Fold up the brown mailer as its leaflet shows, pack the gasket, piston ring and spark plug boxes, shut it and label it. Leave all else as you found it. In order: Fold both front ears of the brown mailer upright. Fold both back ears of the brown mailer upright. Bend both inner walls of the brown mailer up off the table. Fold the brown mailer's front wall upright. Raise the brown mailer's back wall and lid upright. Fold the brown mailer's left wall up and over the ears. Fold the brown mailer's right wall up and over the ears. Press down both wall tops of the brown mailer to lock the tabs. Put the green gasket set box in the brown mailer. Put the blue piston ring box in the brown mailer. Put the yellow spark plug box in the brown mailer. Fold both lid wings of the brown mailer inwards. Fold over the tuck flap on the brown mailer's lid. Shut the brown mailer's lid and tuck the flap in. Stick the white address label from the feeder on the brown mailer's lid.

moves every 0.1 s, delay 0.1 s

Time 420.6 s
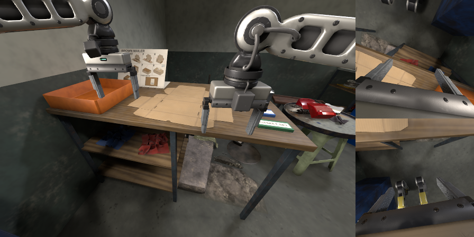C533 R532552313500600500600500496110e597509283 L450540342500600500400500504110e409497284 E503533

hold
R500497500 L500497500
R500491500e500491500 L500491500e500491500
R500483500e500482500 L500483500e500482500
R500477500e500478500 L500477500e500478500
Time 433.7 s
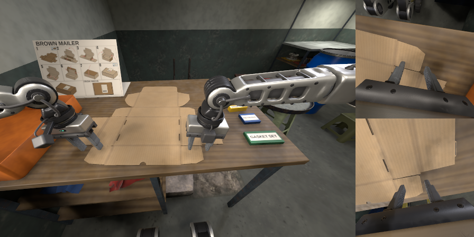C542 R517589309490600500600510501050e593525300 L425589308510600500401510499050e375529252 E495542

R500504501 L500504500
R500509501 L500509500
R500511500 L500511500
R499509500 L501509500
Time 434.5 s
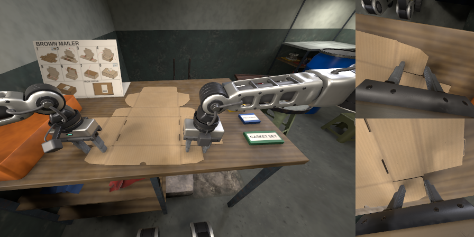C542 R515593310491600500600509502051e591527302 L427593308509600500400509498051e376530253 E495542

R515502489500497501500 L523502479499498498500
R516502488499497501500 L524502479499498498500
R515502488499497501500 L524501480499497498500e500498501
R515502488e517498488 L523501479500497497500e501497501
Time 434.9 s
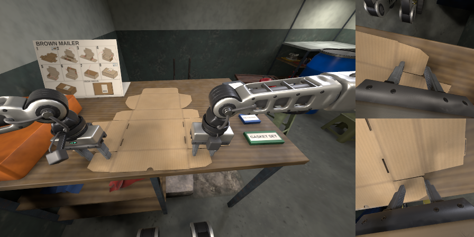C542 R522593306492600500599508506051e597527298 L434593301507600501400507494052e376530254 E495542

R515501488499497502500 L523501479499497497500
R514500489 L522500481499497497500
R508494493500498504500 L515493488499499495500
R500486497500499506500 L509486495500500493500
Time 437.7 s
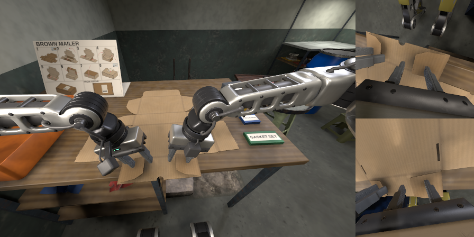C542 R500590298471596497595529510050e587526303 L472590295529596502405529490050e387528273 E495542

hold
hold
hold
R500498500 L499499500
R506479501 L494479500
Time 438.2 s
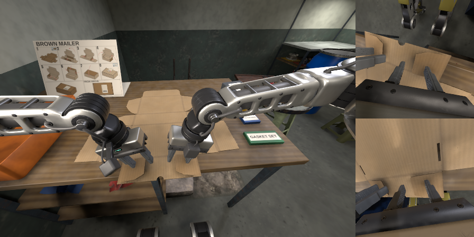C542 R500590298472596497595529509050e587526304 L472590296528596503405528490050e388529274 E495542

R512457502 L487457500
R515452506 L484452504
R516460514500500499500 L482460511500501501500
R518476529500500497500 L477476525500501503500e497488493
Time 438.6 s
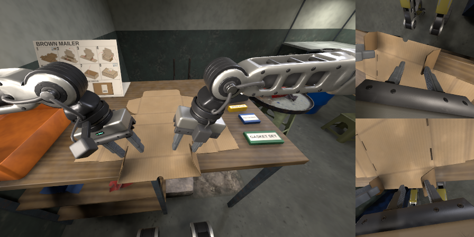C542 R505573301471596497595529509050e592520300 L466573297529596503405529490050e384523268 E495542

R519491542500500495500 L473491537499500504500
R520500550500500494500e498499501 L472500545499500505500
R520503552501500494500e495499503 L471503548500500506500
R520503553501500495500e492501505 L471504549500500506500
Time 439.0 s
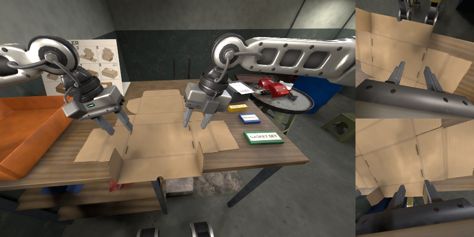C542 R513569319478598497597522510050e594518298 L454569313523597502403523490050e385521268 E495542

R520504553501500495500 L471505549500500506500
R520505553501500494500 L471505549500500506500
R519505551501500494500 L472505547500500506500
R516509542501500495500 L477509539500500505500
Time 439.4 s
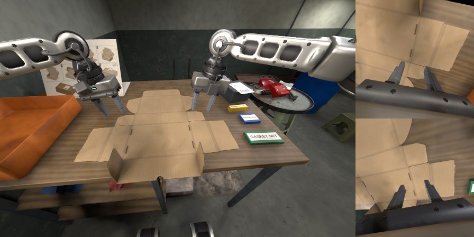C542 R522571343486599498598514510050e589519301 L441571335515599501402515490050e390521275 E495542

R512514532501500496500 L483514529500500504500
R507523520 L489523518501500503500
R503531511501500499500 L494531510
R501534504 L498534504e500511501
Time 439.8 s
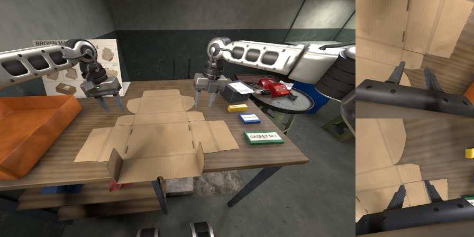C542 R526579355490599498599510510050e583522305 L434579346510600500401510490050e396524281 E495542

R500531501 L500531501
R500519500 L500519500
R500506500
L500500499
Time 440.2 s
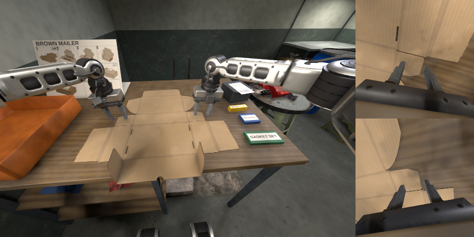C542 R526589356490600499599510510050e583528305 L434589346510600501401510491050e396528282 E495542

hold
R500500500 L500501500
R499504501 L499504501
R499509501 L499509501
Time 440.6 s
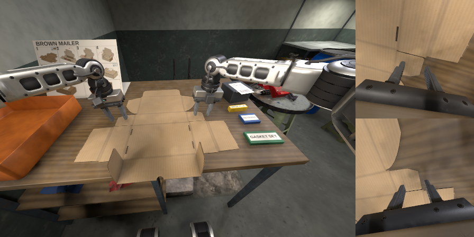C542 R526590356490600499599510510050e583528306 L434590346510600501401510490050e396528282 E495542

R499511501 L499511501
R497510501 L499509502
R493505501 L504505502
R490501500 L509501501
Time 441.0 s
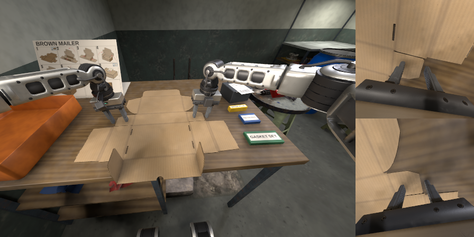C542 R525593356491600499599509510050e582530306 L434593347510600501401510490050e396530282 E495542

R491494500500500503500 L509494501500500497500
R495487499500500505500 L506487501500500495500
R494481499500499507500 L506481501501500494500
R493480499499499507500 L508480501501500493500
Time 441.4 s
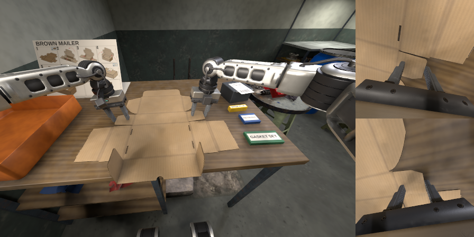C542 R523590356487599499599513509051e581530306 L436590347513599501401513490051e397530283 E495542

R490481499499500507500e503493498 L510481501501500493500
R491485499500500506500e502494499 L509485500501500493500
R502500500500499502500e504498498 L498500499500501498500
R514515501500499497500e505503498 L486515499499501503500
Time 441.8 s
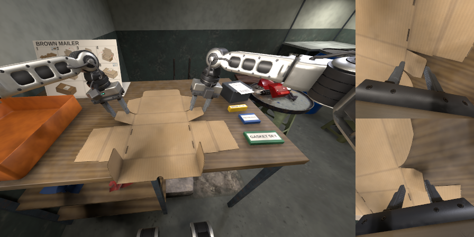C542 R521583356480598498597520510050e583527306 L438583347521598502403521490050e395528281 E495542

R513523501e504508499 L487523499
R504524500e501510500 L496524499500500501500
R496515500e497508502 L504515500
R491503499 L509503501
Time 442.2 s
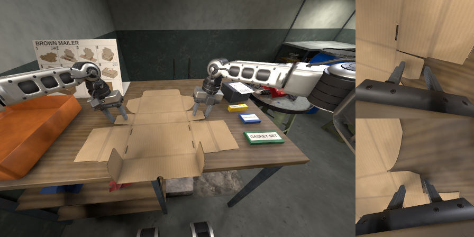C542 R525592356483599498598517510050e584529305 L434592347517599501402517490050e395531281 E495542

R489491499500500503500 L511491501500500496500
R491480500500501507500 L510481501501499493500
R485474499500500510500 L515474501501500491500
R480477498499499509500 L521476502501501491500
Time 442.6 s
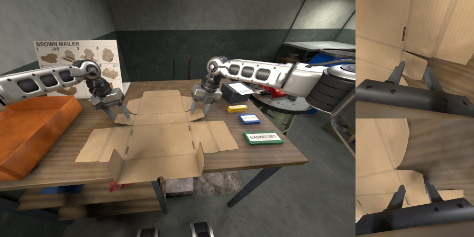C542 R522588356477597498597523509051e584530305 L437588348522597503403522490051e395531281 E495542

R474482497499499507500 L527483503501501493500
R470486497 L529487503500500496500
R468491497500500501500 L532490503
R466496497500500499500 L534495503500500500500
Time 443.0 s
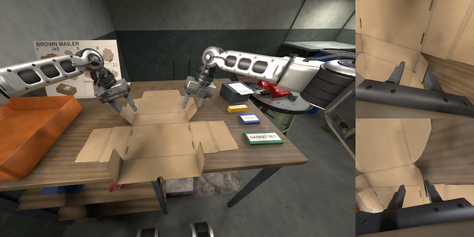C542 R510580355470595497595530510050e581528306 L449580349530595503405530490050e397529283 E495542

R466505497 L534506503500500501500
R468515497 L531516503
R476526498 L524525502
R485530499 L516529501e509511506
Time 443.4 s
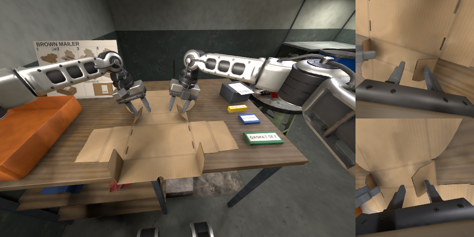C542 R496584353471596497595529510050e569529310 L463584350529596503405529490050e405530289 E495542

R493520499 L507520501e504507502
Re499500500 Le500502501
R499503500 L500503500
hold
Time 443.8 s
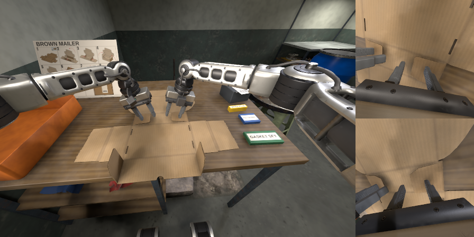C542 R494590353471596497595529510050e566532310 L466590350529596503405529490050e408532291 E495542

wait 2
R501498500 L499499500
R506478501 L494478500
R514455501 L486455498
R521449497500500500500 L479449493
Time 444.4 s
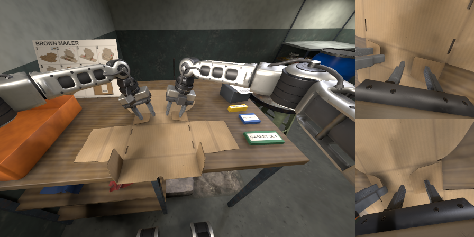C542 R495586353471596497595529510050e567530310 L465586350529596502405529490050e407530290 E495542

R528460493500500498500 L474460488500500501500
R539478486500500496500 L465478480499500504500
R549493478500500495500 L456493470499500506500
R554502474500500494500e546495479 L452501465499500506500e464496466
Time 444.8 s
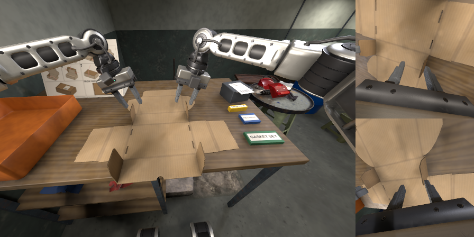C542 R508569350474597497596526510050e578521306 L453569344526596503404526490050e399523283 E495542

R555505473500500493500e545496475 L450504464499500506500e466498463
R555505474500500493500e542499473 L450505464499501507500e469501461
R554505474500500493500e539502471 L451506465499501507500
R547508477500500494500e532502473 L458508470499500506500
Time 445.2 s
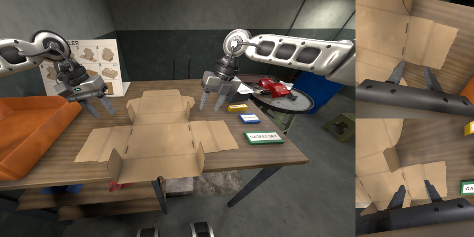C542 R532570339483599499598517510050e598520296 L431570328517599502402517490050e383522267 E495542

R537513482500500495500e524505478 L467513476499500505500
R525522489 L479522485499500503500
R514532494499500498500 L488531491
R506535498 L495535496
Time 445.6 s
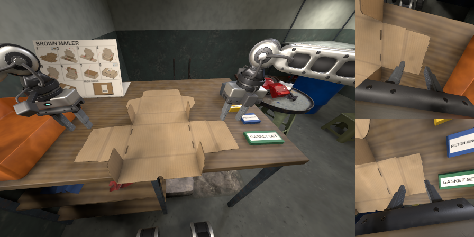C542 R548576331490599500599510510050e610523286 L417576318510599501401510490050e376525254 E495542

R501533500 L498533499
R500520500 L500520500
R500506500
hold
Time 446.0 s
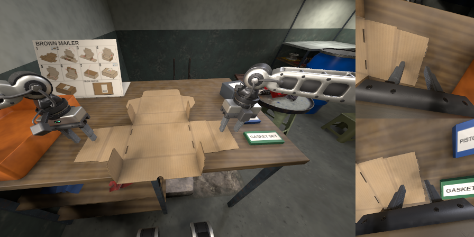C542 R550589330491600499599509510050e611528286 L415589316510600501401510490050e375529253 E495542

hold
R500505500 L500505501
R500509500 L501509500
R500511501 L501511500
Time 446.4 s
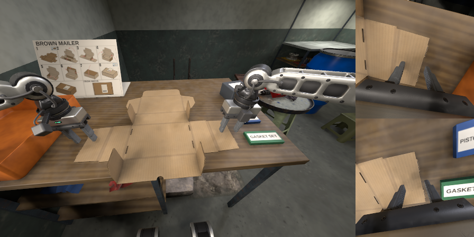C542 R550590330491600499599509510050e611528286 L415590317510600501401510490050e375529253 E495542

R499509501 L501510500
R495506499 L505506501
R491501499 L509501501
R491494499500499503500 L510494501500500497500
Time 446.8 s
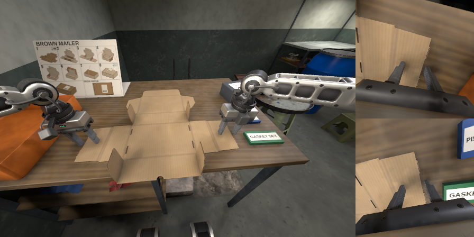C542 R549593331491600499599509510051e610529287 L416593317509600501401509490051e376531254 E495542

R494485499500499506500 L506486501501500494500
R494479499499500508500 L506480500501500493500
R492480499499500508500 L508479500501500493500
R489481499499500507500 L511480501501501492500
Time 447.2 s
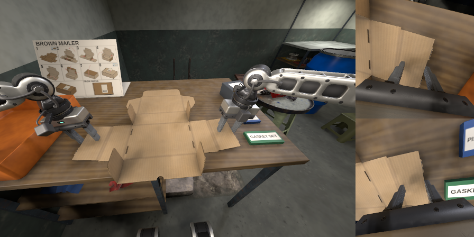C542 R547588330486599498598514510051e611528286 L418588317514599501402514489051e375530253 E495542

R487481499500500508500e501493498 L513482501501501492500
R485483499500500508500 L515483502500500492500
R483485499499499508500 L517484502500500492500
R482487498499499509500 L518487502501501492500
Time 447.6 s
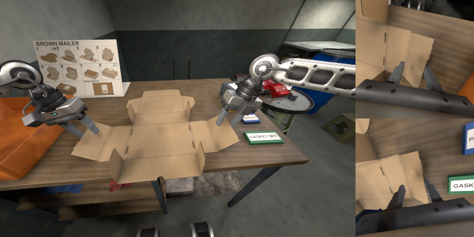C542 R543580330477597498597523509051e612526285 L422580317524597502403524490051e375528253 E495542

R480489498499500509500 L519489502501501491500e501495501
R479492498499500509500 L521491502501500491500e501497502
R480492499499500508500 L519492502501500492500
R495487500499500505500 L505488500
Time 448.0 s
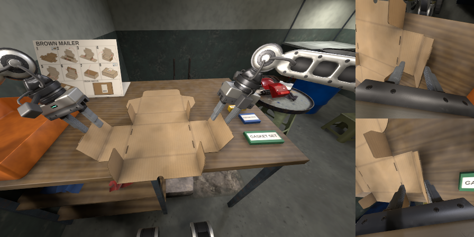C542 R536574329466594497594534509050e611525286 L429574318534594504406534490050e376527253 E495542

R507481501500500503497 L492482497
R498482500499503500500 L503481488500500499500
R480488499497509497493 L523487481499498499505
R471494501494519492500 L539493480497489497500
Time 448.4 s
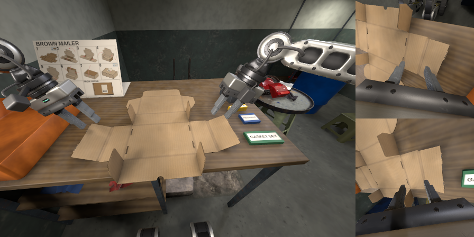C542 R535567329462593496592538507047e611524286 L431567316538593504408538491050e375526251 E495542

R469498502491528488492 L548496481495479495510
R469501503489533487500e462480526 L550498484493474494500e505492510
R471502503489534487492e458480524 L550499486492472494506
R473502503489534487500e457484521 L550499487492471494500
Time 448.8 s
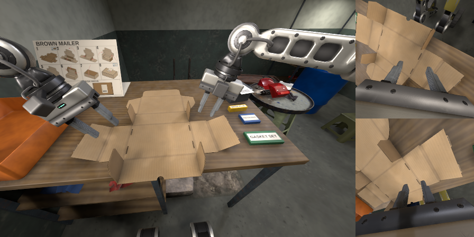C542 R522566329477597496592521467032e597517296 L450565308541591508416542464060e376524253 E495542

R474502503489533487492e457488518 L550500487492471494505
R475502502489533487500e457490515 L550500487493471494500
R475502501489534487493 L550500487493471494506
R475502501490534487500 L550500488493471493500
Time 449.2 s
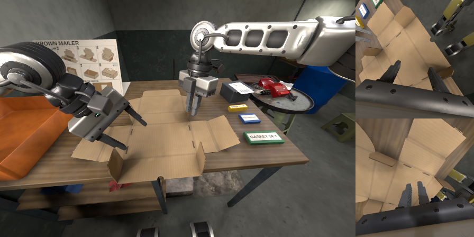C542 R510567330493599486565494424016e578511304 L472565302543589517445541428071e382518264 E495542

R475505501490532487500 L549500488493471493506
R480511501491527489500 L548500488492471494500
R485517500493520492500 L545502488493472494500e551480532
R492525500497511496500 L536509490495478495500e544488525
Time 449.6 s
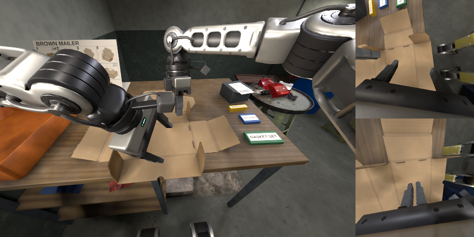C542 R499569331503596472520472406008e559512308 L494565297542587526485535407083e400510280 E495542

R496532500500504499503 L524518493496486497500e533500519
R499537500500500500503 L513528497498493498500e520512515
R499536500500499500497 L505534499499497499503e511520512
R499522501 L501536499e506523510
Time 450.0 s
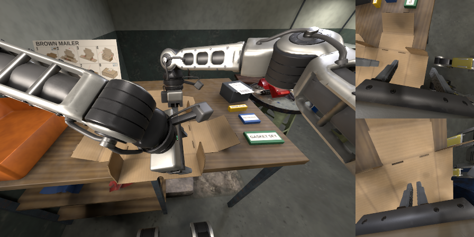C542 R497583331504595469509469406011e555519310 L505573294539587531509529405083e415509290 E495542

R500507500 L500534500e504523508
L499521500e502514504
hold
hold
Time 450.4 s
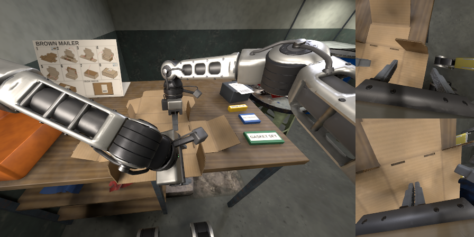C542 R497589331504595469510469405004e555522310 L506586293539587530510529405086e417518293 E495542

L500500500
R500501500 L500501500
R500506500 L501508502
R500511500 L503515504
R500513500 L503518505
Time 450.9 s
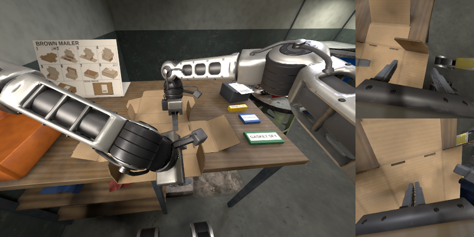C542 R497589331504595469510469405004e555522310 L506588294539587530510529405086e417519294 E495542

R500512500 L503516505
R500507500 L501509507
L500501509
L499492508
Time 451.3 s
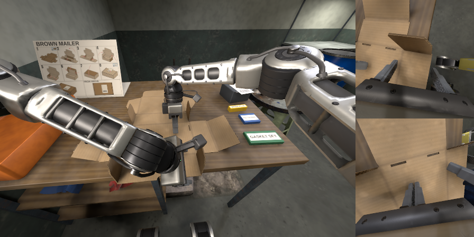C542 R497593331503595469510469405004e554524311 L507594296539587530510529405086e419524295 E495542

L499484506501500500500
L499480506e497483496
L499480509502500500492e497484496
L500479513e495484495
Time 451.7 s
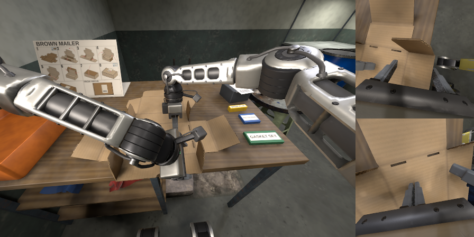C542 R497593331503595470510469405004e554524311 L507589298539587531510529405087e417520294 E495542

R500507498499500500500 L500480517501500498466
L501485519497500496500
L502492518493501494476
L504498513490501492500
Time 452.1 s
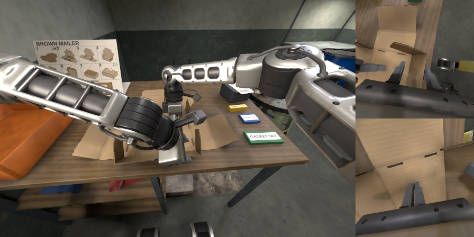C542 R497592332503596471510470405004e555524311 L507581303542586529510527404049e414515292 E495542

L503503509488501492480
L503504505486500493500
L503504502486500494495
L503503500491501496500
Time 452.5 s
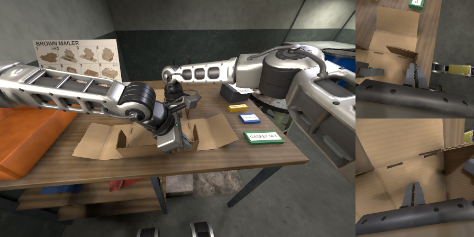C542 R497593332503595470510470405004e555524311 L508580306552585513511508401006e410520290 E495542

R500502497
R500481498 L503505495
R501457499499500500504e501476497 L503506495
R503447505 L502507496497501500500
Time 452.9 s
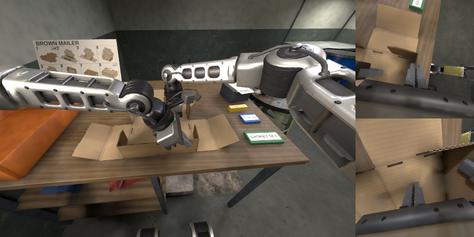C542 R497589331503595469510469405004e555522310 L508580307554584508511502401003e409522290 E495542

R507454511502500500540
R515468525508500501540
R522481537514500502540
R526492543517500502540
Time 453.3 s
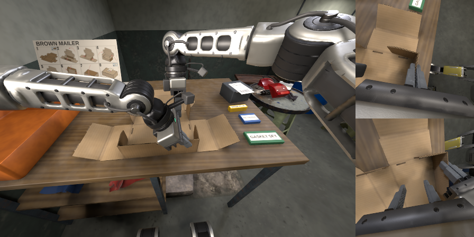C542 R500570337503597475510475404046e557512308 L509580307554584508511502401003e409522290 E495542

R525500542517500501540
R519512532512500501500
R512524520506500501500
R506535510503500500500
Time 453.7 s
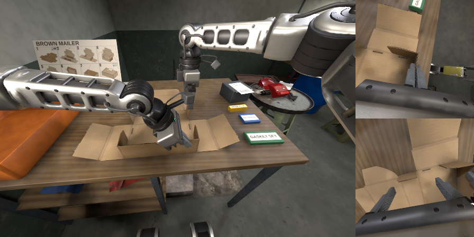C542 R510570354500600498510498401104e564511307 L509580307554584508511502401003e409522290 E495542

R502538503
R500525500
R500509500
L501507497498501500500
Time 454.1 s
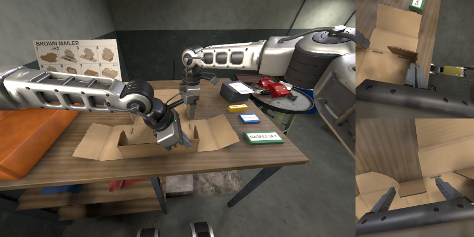C542 R512583356500600500510500401104e565517309 L509580307554584508511502401003e409522290 E495542

R500500500
R500500500500500500492
R500502500e498497500 L501507498
R501505500500499500500 L501507499
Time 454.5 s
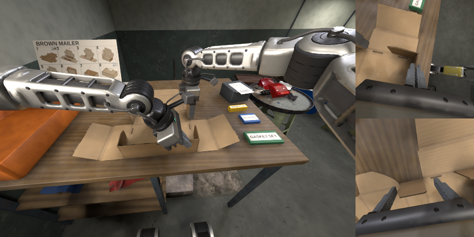C542 R512584356500600500510500401096e565517309 L509580307554584508511502401003e409522290 E495542

R501504497 L501507501
R502501493 L501507502
R502493491
R501487488
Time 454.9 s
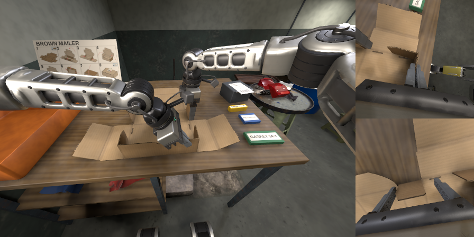C542 R512584354500600501511501401097e566516309 L509580308554584506511500401003e409523290 E495542

R501486485
R501487483
R502487480
R502488477497499500495
